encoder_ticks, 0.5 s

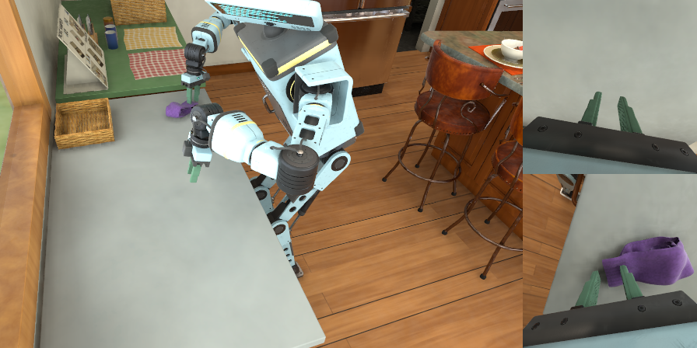R joints 129 91 -126 137 -109 65 -79, 328 -361 827, 12 11 -99, 78 61 16, 36. L joints 113 62 -86 128 76 -85 64, 453 266 940, 26 -1 -97, 3 100 0, 30. Torso joints 407. Base. Camera 596 1180 1741, -28 -70 -65, -94 33 5
3513,3079,613,3604,802,2783,1151,36,3334,2758,1075,3499,2915,1076,2774,30,407,0,0,2048

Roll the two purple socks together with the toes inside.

3498,3070,604,3597,786,2764,1158,36,3334,2758,1075,3499,2915,1076,2774,30,407,0,0,2048
